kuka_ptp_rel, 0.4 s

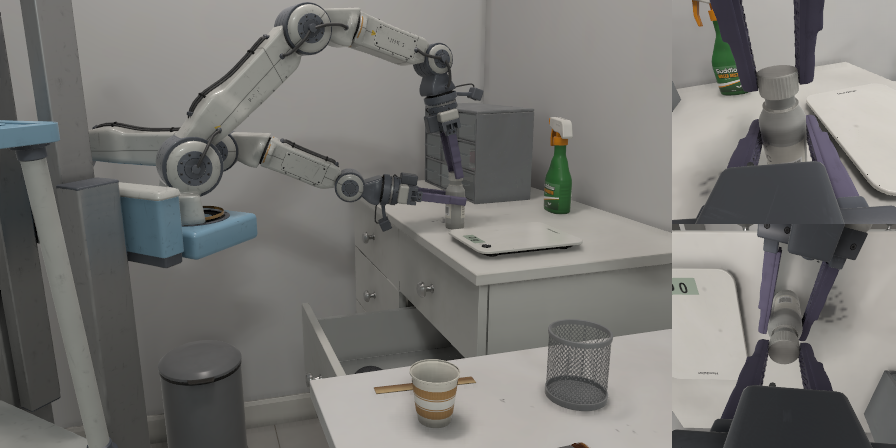R joints 34 39 70 -4 59 -162, 742 -521 468, 14 -17 -98, 77 64 -1, 30. L joints -57 83 31 0 -15 0, 746 -526 408, 54 -83 -16, -84 -55 0, 40. Torso joints 642. Camera -513 -1001 692, 82 52 -24, 53 -85 -3

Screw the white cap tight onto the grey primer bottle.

R: PTP_REL {A1 0.19, A2 1.42, A3 -2.23, A4 0.66, A5 2.20, A6 -0.56}
R: GRIP(26.9)
L: PTP_REL {A1 0.01, A2 0.11, A3 -0.24, A4 -0.04, A5 0.14, A6 0.05}
L: GRIP(29.7)
